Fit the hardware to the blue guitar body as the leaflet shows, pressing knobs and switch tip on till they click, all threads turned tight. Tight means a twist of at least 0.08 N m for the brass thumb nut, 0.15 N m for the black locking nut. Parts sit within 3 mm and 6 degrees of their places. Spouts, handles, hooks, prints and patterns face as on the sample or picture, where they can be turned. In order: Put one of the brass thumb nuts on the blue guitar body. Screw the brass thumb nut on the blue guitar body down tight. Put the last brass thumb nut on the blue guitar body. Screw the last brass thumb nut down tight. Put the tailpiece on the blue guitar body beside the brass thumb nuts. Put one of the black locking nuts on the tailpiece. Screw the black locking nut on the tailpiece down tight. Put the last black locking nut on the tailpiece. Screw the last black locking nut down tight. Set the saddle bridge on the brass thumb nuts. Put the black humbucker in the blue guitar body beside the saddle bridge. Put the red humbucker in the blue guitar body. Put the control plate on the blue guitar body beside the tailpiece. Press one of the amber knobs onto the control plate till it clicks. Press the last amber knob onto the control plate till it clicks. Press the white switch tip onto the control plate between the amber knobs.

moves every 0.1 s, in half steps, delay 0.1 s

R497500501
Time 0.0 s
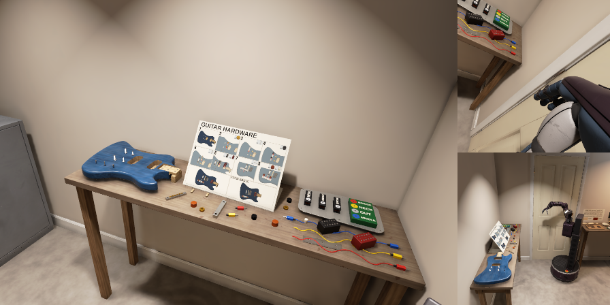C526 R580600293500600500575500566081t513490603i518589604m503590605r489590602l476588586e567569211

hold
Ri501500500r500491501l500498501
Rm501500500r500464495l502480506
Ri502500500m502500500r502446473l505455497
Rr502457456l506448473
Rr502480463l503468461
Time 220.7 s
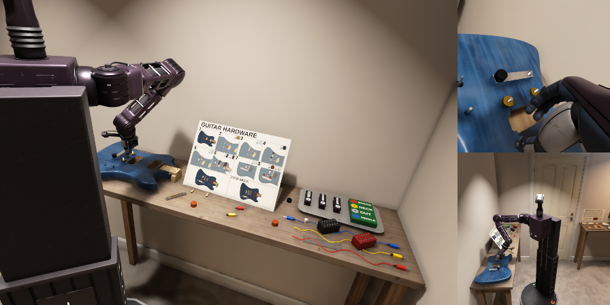C526 R391638507500600500461500592029t512519604i520560605m505560605r492533555l482533550e448546497

R498500499500406500500
R497500501500414500500
R497498501499444502500
R497498501499476502500
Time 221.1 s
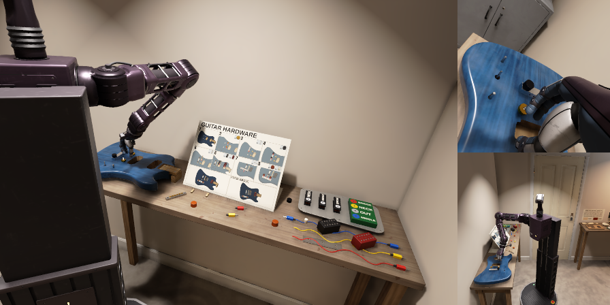C526 R391638507501600501416500554029t512519604i520560605m505560605r492533555l482533550e457545493

R498498499
hold
hold
B498499497
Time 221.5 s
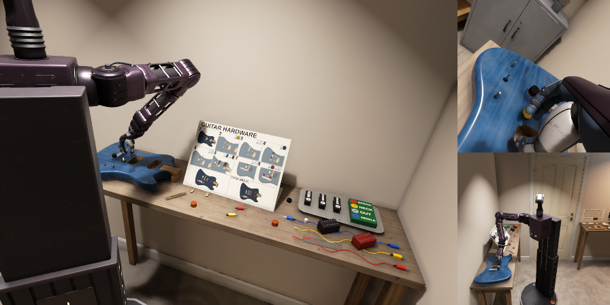C526 R391637507500600500413500549029t512519604i520560605m505560605r492533555l482533550e457545493

B494495487
B487490472
B480486456
B473482443
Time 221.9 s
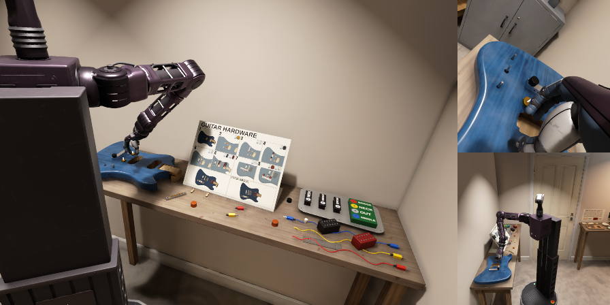C526 R399638504500600500416500554029t512519604i520560605m505560605r492533555l482533550e463545488

B469479435
B465477428
B464476424
B463476423
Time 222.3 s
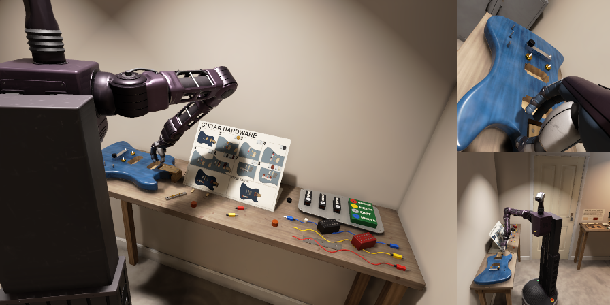C526 R433638489500600500428500569029t512519604i520560605m505560605r492533555l482533550e490545463

B465477426
B468479434
B473482442
B479486455
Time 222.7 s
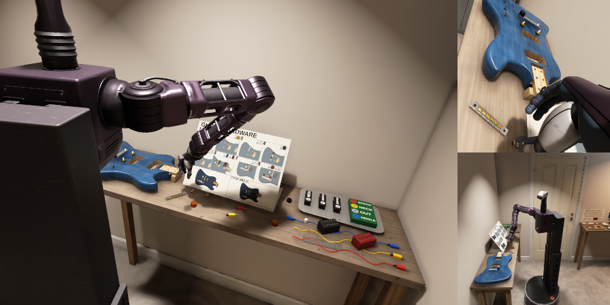C526 R466637463500600501445499584029t512519604i520560605m505560605r492533555l482533550e519545422

B486490469
B493494484
B502496491
B512493485
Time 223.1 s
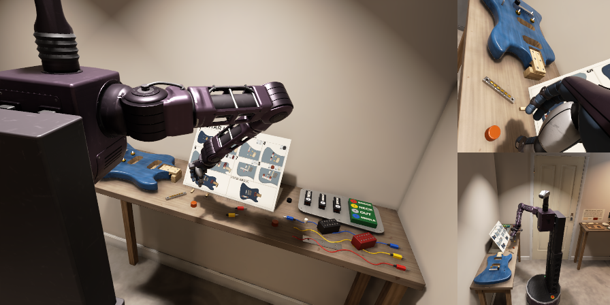C526 R474637456500600501450499587029t512519604i520560605m505560605r492533555l482533550e524545411

B523486469
B533478453
B542471442
B548466433
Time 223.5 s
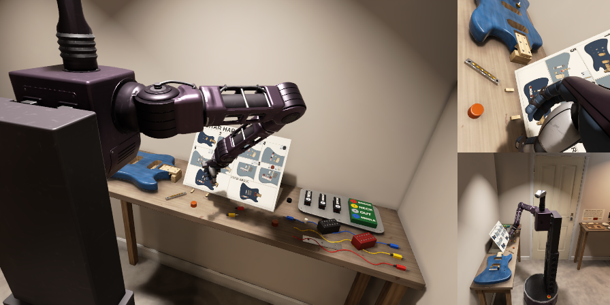C526 R490637458500600500459500591029t512519604i520560605m505560605r492533555l482533550e533545409

B551463427
B553461424
B552462425
B550464428
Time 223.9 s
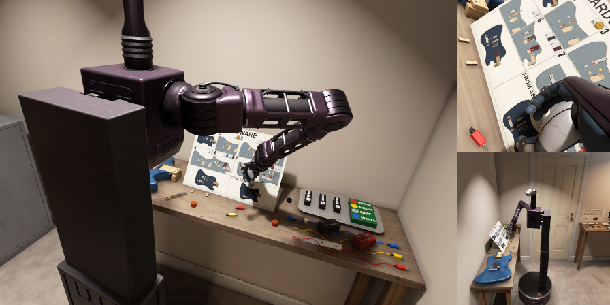C526 R533637457500600500482500598029t512519604i520560605m505560605r492533555l482533550e565545397

B544469437
B537474447
B529481459
B517489475
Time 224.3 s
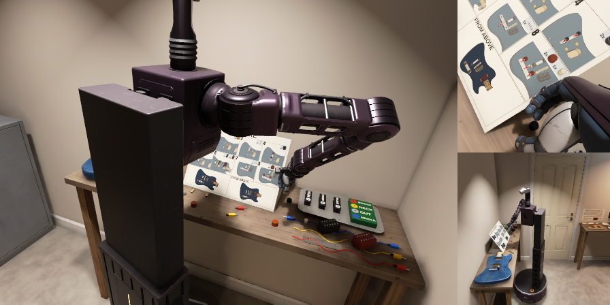C526 R560638450500600500498500600029t512519604i520560605m505560605r492533555l482533550e582545386

hold
hold
hold
hold
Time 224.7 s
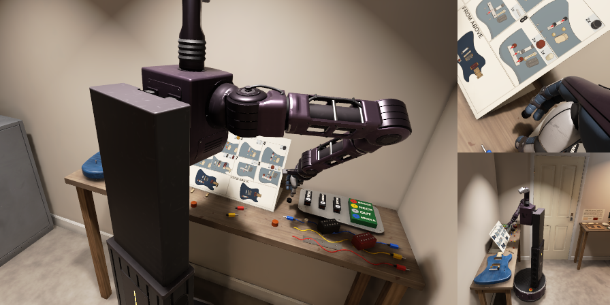C526 R561637449500600500499500600029t512519604i520560605m505560605r492533555l482533550e583545385

hold
hold
hold
hold
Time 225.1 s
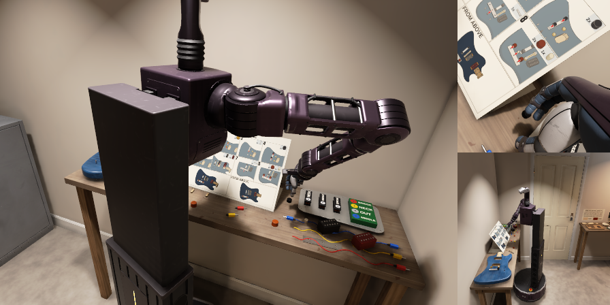C526 R562638449500600500499500600029t512519604i520560605m505560605r492533555l482533550e583545385

R498498506
R507498529
R520500556e502504542
R528500582e499506558
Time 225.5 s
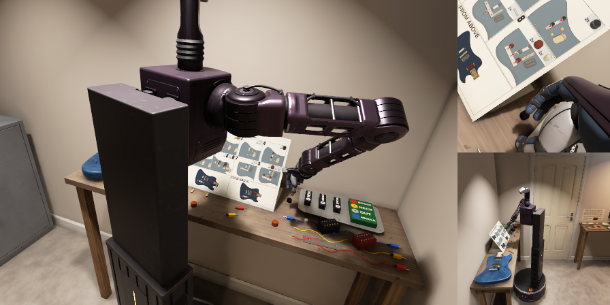C526 R563637452500600500499500600029t512519604i520560605m505560605r492533555l482533550e583545386

R531500591498502499500e496508566
R529498586e494506565
R522496572e493504553
R513496542
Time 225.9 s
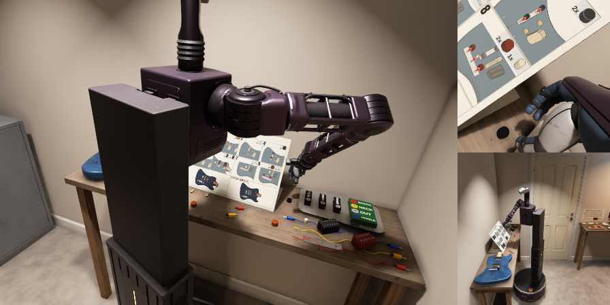C526 R570638470500600499500501600029t512519604i520560605m505560605r492533555l482533550e582546402

R504498517
hold
hold
hold
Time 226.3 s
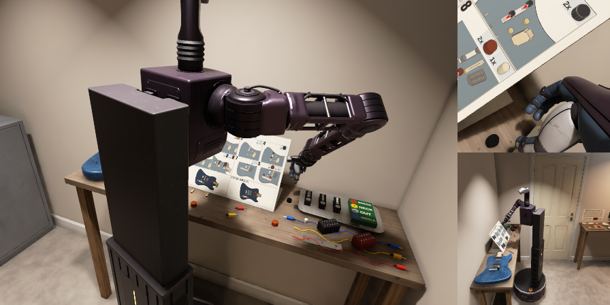C526 R571637472500600499500501600029t512519604i520560605m505560605r492533555l482533550e582546403

hold
R496522500502500501500
R494546500
R494566498
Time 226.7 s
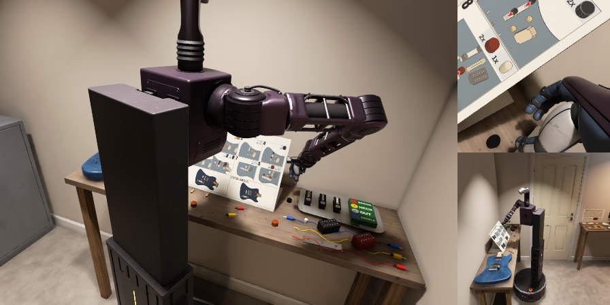C526 R571642472500600500500500600029t512519604i520560605m505560605r492533555l482533550e582551403

R496568500500498500500
R496564500
R496552500
R496532498
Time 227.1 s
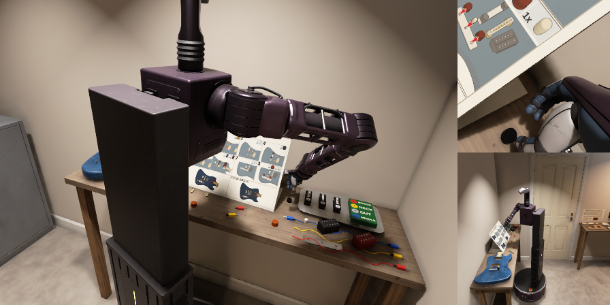C526 R570654472500600500499500600029t512519604i520560605m505560605r492533555l482533550e580562404

hold
R498500499
hold
hold
R497518501
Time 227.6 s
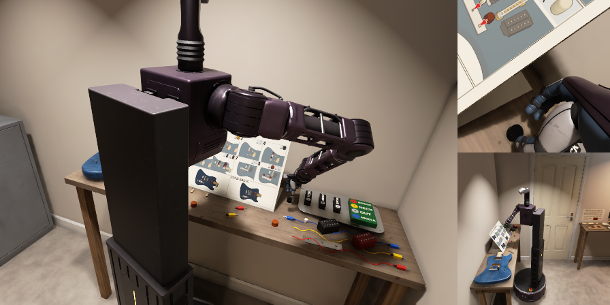C526 R570656472500600500499500600029t512519604i520560605m505560605r492533555l482533550e580563404

R500536500501502498500
R500542500
R500534500
R497520501
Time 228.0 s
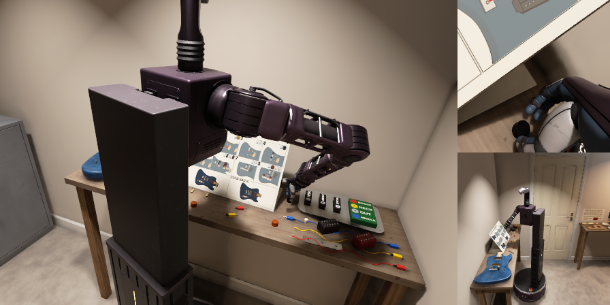C526 R571661472500600500500500600029t512519604i520560605m505560605r492533555l482533550e579568404

hold
hold
Rt500505500i500496500m500495500
hold
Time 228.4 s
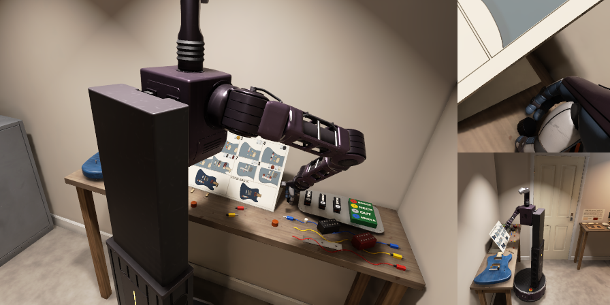C526 R571664472500600500500500600029t512519604i520560605m505560605r492533555l482533550e578571405

Ri500496500m500495500
Rt500504500i500496500m500495500
Rt500504500i500496500m500495500
Rt500504500i500496500m500495500
